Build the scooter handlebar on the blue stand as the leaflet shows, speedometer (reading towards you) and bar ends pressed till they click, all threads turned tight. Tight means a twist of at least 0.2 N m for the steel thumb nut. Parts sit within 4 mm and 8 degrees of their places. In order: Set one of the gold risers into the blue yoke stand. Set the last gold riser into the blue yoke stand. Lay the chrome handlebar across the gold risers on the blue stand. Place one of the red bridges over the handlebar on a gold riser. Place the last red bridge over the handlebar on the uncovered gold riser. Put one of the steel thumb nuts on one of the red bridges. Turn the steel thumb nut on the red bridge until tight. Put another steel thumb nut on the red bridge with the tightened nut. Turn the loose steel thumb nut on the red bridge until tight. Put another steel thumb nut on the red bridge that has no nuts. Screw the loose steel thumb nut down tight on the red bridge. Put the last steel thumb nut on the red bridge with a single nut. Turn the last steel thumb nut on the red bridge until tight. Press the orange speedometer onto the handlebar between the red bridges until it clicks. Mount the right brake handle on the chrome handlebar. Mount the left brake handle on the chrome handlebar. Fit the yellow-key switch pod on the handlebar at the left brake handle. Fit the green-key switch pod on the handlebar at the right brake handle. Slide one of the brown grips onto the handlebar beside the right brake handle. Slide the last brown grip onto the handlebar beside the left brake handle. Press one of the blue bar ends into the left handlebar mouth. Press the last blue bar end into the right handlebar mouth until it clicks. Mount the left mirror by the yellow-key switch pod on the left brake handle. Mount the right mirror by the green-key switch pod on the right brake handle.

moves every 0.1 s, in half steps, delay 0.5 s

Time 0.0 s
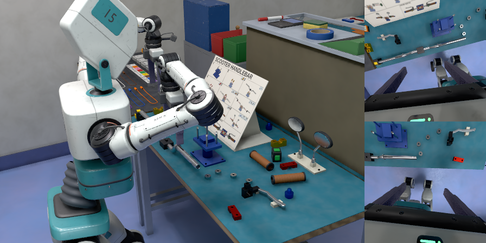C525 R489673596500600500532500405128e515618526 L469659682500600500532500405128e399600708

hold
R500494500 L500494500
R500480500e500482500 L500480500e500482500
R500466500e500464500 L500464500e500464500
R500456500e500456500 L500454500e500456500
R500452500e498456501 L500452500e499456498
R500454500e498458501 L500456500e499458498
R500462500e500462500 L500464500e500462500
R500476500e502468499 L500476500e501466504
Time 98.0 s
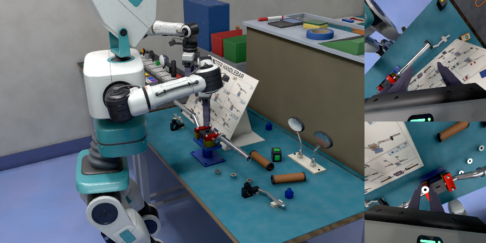C525 R521700675500600500473500404024e522623601 L503675725495600504518497598081e447614767

R503506501500618500500
R503506501500618500500
R503506501500618500500
R503506501500618500500
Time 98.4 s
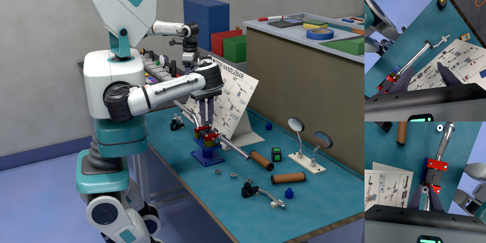C525 R521700675500600500408500461024e521621601 L503675725495600504518497598081e447614767

R503506501500616500500
R503506501500618500500
R503506501500618500500e490478509
R503506501500618500500
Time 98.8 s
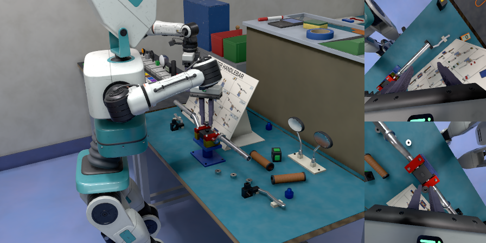C525 R521700675500600500412500547024e520618602 L503675725495600504517497598081e447614767

R503506501500618500500
R503506501498618501510
R503506501498618501500
R503506501500610500500
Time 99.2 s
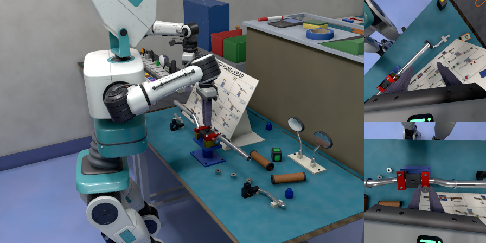C525 R521700675500600500492500600024e518613603 L503675725495600504518497598081e447614767

R503506501500568500500
hold
R503506501500504500500
hold
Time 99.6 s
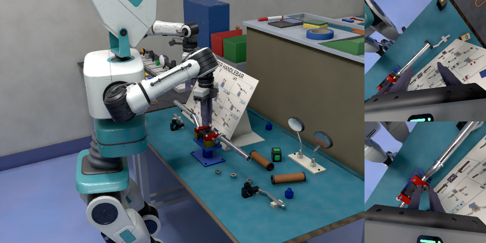C525 R521700675500600500572500569024e516608605 L503675725495600504518497598081e447614767

hold
hold
R500500500
hold
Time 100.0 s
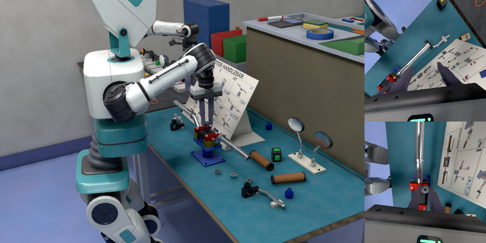C525 R521701675500600500594500535024e515606605 L503675725495600504518497598081e447614767

hold
R500500500500452500500
R500498500500402500500
R500498500500386500500
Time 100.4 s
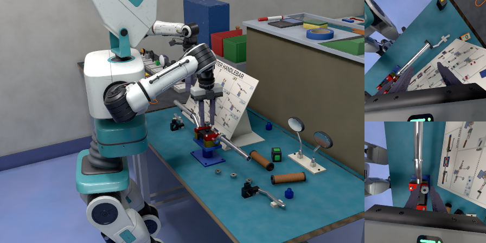C525 R521701675499600500594500534034e515607606 L504676725495600504518497598081e447614767

R500500500500386500500
R500500500500386500500
R500500500500386500500
R500500500500386500500
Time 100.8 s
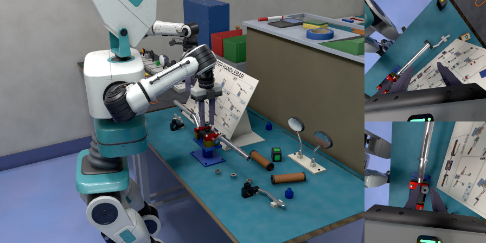C525 R521701675500600500575501566034e516609605 L504675725495600504518497598081e447614767

R500498500500386500500
R500498500500386500500
R500500500500386500500e504512494
R500500500500386500500
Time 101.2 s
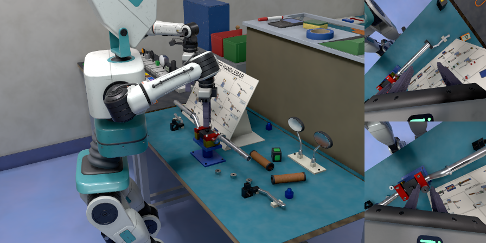C525 R521701675500600499509501600034e518612604 L504675725495600504518497598081e447614767

R500498500500386500500
R500500500501386502500
R500500500501386502500
R502498499500386500500
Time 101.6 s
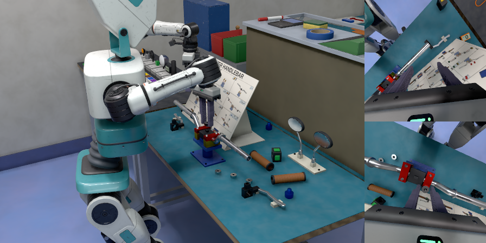C525 R521701675500600499422501563034e520617602 L504675725495600504517497598081e447614767

R500498500500384500500
R500500500500384500500
R500500500500386500500e501504502
R500502500498386501500
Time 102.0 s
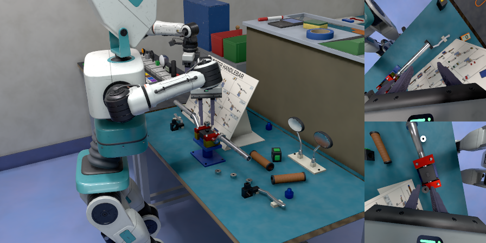C525 R521700675500600500402500480034e521621601 L504675725495600504517497598081e447614767

R498500501498386501500
R498500501500386500500
R500500500500386500466
R502500499500386500500
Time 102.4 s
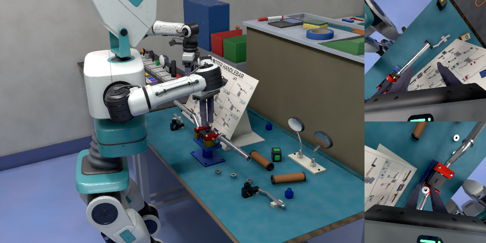C525 R521700675500600500453500412034e522623601 L504675725495600504517497598081e447614767

R500500500500394500500
R500500500500434500500
R500500500500484500500
R501500497500542500500
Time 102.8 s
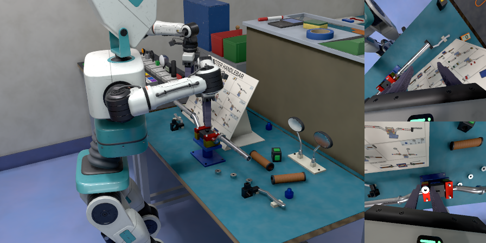C525 R521700675500600500527500404034e522625601 L504675725495600504518497598081e447614767

R501500497500588500500
R500500500500606500500
R500500500500610500500
R500500500500608500500e497484503
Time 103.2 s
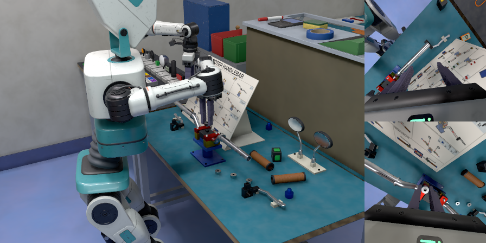C525 R521700675500600500577500436024e522626600 L503675725495600504517497598081e447614767

R500500500500608500500
R500500500500608500500
R500500500500608500500
R501500502500608500500
